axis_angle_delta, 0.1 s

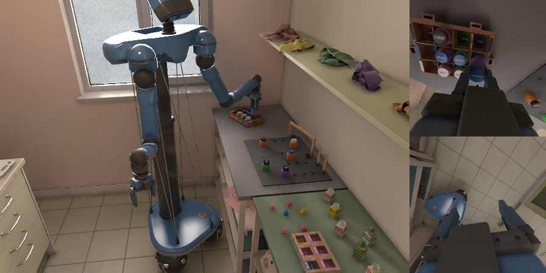R 336 -470 992, 5 -5 -100, 0 -100 5, 94. L 113 706 998, 0 0 -100, 97 -25 0, 35. Base. Camera 1309 -1026 1947, -61 61 -50, 71 70 -2

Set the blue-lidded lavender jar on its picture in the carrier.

right position: 0.0 0.0 0.0
left position: -0.1 0.0 -1.3; gripper: 0.0
base: 0.0 0.0 0.0
